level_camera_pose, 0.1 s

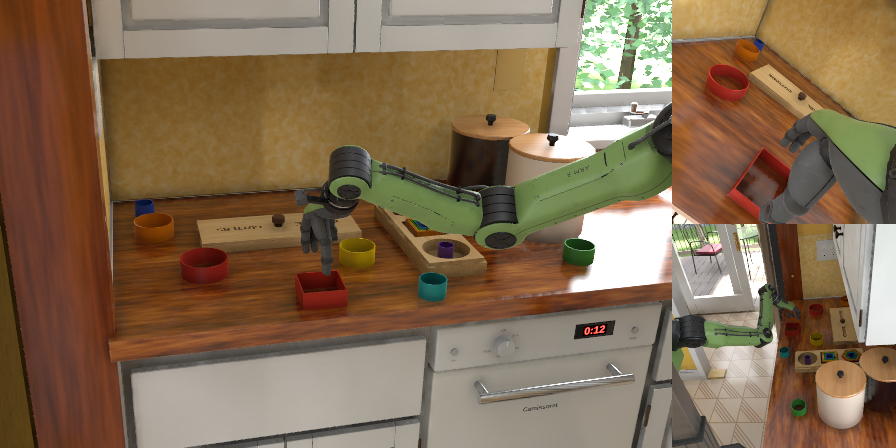R -15 619 1302, 0 100 0, -33 0 95, 78, tips 16 0 124, 24 93 125, 7 94 125, -10 40 66. Base. Camera 710, 1 39 92, 100 -2 0
R496655575500600500467500595078t500500500i500500500m500500500r500500500 B500500500

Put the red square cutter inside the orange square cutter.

R496656576500600500469500595087t499494500i500506500m500506500r500500499
